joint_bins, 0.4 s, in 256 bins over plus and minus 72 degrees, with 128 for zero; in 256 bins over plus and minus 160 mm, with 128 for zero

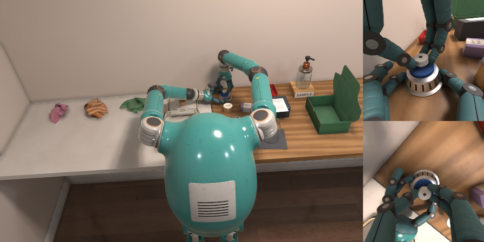R joints 112 36 -91 46 106 -83 161, 650 -136 54, -1 -1 -100, -62 -78 1, 17, tips 0 -17 145, 12 16 146, -12 17 147. L joints 104 26 -114 55 -134 -32 -45, 645 -131 19, 24 -92 -31, -97 -21 -14, 78, tips 0 40 146, 12 -69 147, -12 -41 147. Torso joints 432. Base. Camera -953 37 1216, 76 5 -65, 0 -100 -8

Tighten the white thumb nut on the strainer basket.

128 128 128 128 128 128 127 7 128 120 131 128 133 130 128 134 130 128 128 128 128 128 128 128 127 128 128 128 128 128 128 128 128 128 128 128 128 128
